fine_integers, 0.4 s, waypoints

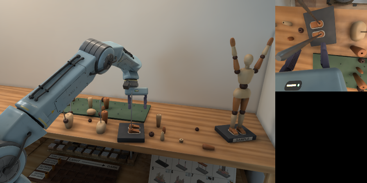R 629 -181 118, -42 -13 -90, -27 96 -1, 59. Camera -297 -430 541, 91 22 -34, 24 -97 2
62922,-18103,11770,3703,-26677,952,5911

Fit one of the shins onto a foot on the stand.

65235,-21743,17740,5953,-26262,1413,5911
